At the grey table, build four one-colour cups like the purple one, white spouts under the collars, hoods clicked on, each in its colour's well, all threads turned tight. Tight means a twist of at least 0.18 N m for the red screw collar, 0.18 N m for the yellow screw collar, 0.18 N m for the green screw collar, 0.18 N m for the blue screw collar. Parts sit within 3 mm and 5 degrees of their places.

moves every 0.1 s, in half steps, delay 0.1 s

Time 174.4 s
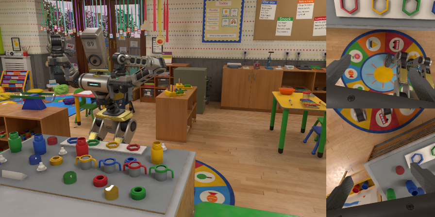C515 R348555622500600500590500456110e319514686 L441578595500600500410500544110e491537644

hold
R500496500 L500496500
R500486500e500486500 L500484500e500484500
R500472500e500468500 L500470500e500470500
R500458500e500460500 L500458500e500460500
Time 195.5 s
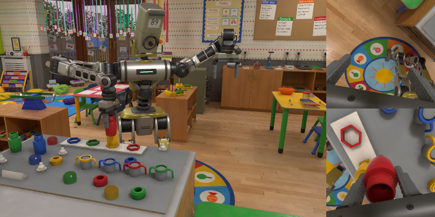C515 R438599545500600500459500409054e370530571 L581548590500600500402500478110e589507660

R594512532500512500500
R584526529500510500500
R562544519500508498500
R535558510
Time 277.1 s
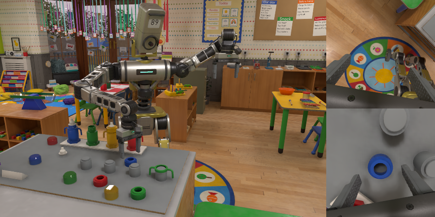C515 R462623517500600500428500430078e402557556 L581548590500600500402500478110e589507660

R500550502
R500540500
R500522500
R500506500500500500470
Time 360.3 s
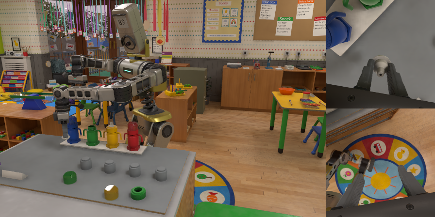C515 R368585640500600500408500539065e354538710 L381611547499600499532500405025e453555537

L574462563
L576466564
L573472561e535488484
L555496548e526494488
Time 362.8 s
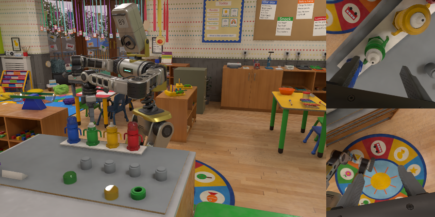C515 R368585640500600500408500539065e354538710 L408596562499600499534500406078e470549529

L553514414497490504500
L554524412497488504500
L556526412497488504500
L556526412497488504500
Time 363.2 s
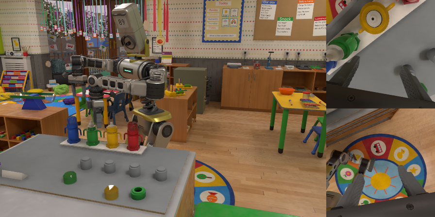C515 R368585640500600500408500539065e354538710 L421599543496600498543500410078e490549525

L554524412499488504500
L554524412497488504500
L554524412498488502500
L554524412498488502500
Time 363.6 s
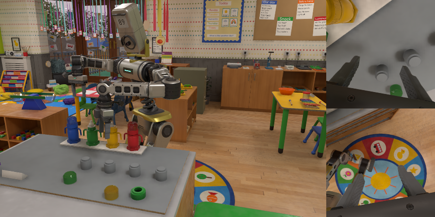C515 R368585640500600500408500539065e354538710 L433605524494600496551500414078e507550527

L554524412497488504500
L554524412497488504500
L554524412497488504500
L554524412497488504500
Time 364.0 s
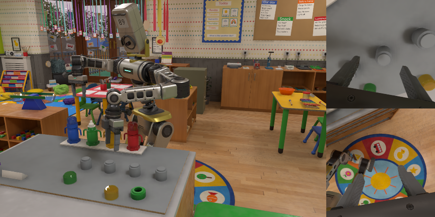C515 R368585640500600500408500539065e354538710 L445610504492600495558500419078e517549530

L556524412495488503500
L556524410495488503500
L554524412497488504500
L554524412498488502500e490500496
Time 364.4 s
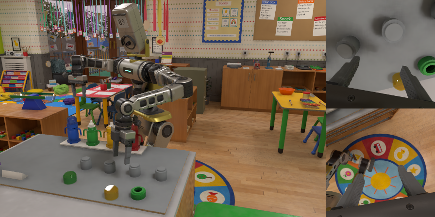C515 R368585640500600500408500539065e354538710 L458615485490599492566500425078e521549532

L554524412496488501500
L551522413495490503500
L550524419497490504500
L542520430498490502500
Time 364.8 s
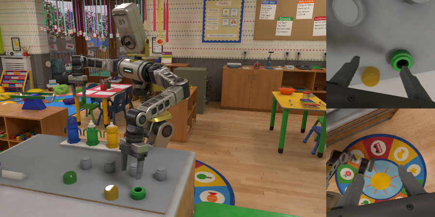C515 R368585640500600500408500539065e354538710 L470621466489599489572500430078e517550530

L533514447496492499500
L517508470
hold
hold
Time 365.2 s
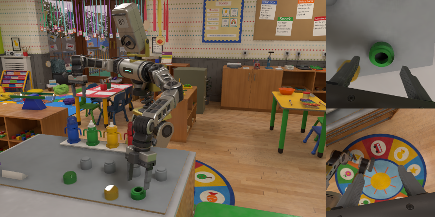C515 R368585640500600500408500539065e354538710 L476623456489598487575500434078e510554528

hold
L502522500
L502546498
L500548498
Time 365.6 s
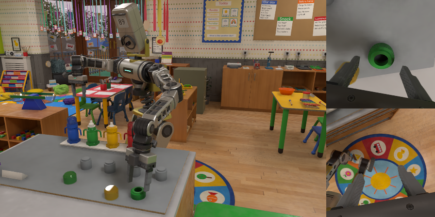C515 R368585640500600500408500539065e354538710 L476627456489598486575499434078e509554528

L498538500
L500520502
L500506500
hold
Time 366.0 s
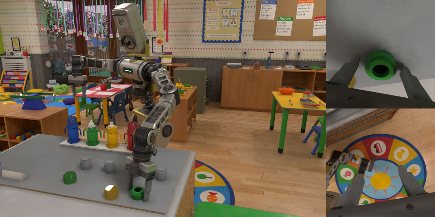C515 R368585640500600500408500539065e354538710 L476633456489598487575499434078e506558528

L500500500500500500470
hold
hold
hold
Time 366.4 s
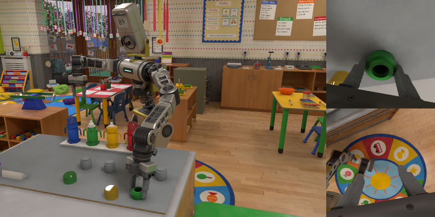C515 R368585640500600500408500539065e354538710 L476633456489598486575499434053e506558528

L500494502
L494468509500500500495
L486444520
L470446548
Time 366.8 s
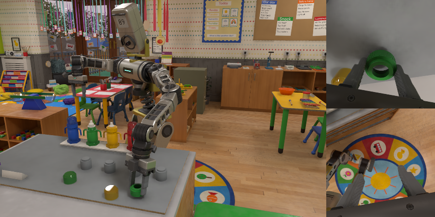C515 R368585640500600500408500539065e354538710 L475629457489598486575499434053e508556528

L455462575
L446470588
L444474592
L442474591
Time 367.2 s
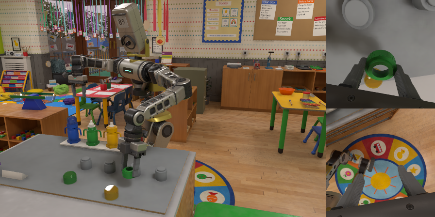C515 R368585640500600500408500539065e354538710 L465620473489598486575499434053e519550531

L442474589502500502500
L444474590
L444476592502500500500
L444474590
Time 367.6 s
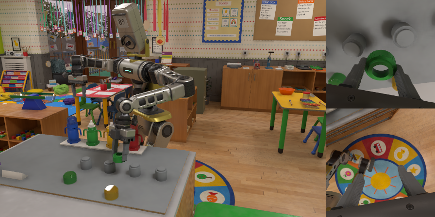C515 R368585640500600500408500539065e354538710 L453614493488598486575499434053e523548532

L442474589
L444476590e470498487
L444476590
L444474590
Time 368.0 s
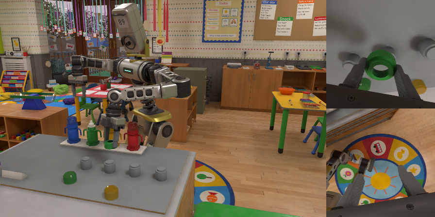C515 R368585640500600500408500539065e354538710 L440609513489598486575499434053e518549530

L444474590
L444474588
L444474590
L444474590
